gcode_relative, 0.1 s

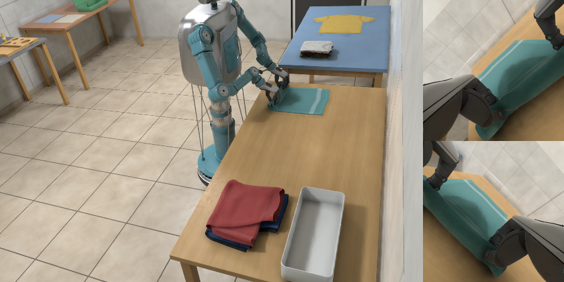R 398 -83 833, 11 0 -99, 99 0 11, 7, tips 16 30 124, 21 51 126, 6 52 125. L 405 102 831, 11 0 -99, -99 -1 -11, 5, tips 16 -28 125, 21 -48 125, 5 -48 125. Base. Camera 933 -1927 1971, -39 71 -58, 91 39 -13

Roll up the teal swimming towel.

T1 G91 G1 X-2.4 Y-0.1 Z3.2 A-0.1 B3.6 C0.0 S0.0
T2 G91 G1 X-2.4 Y0.0 Z3.7 A0.1 B3.4 C0.0 S0.3
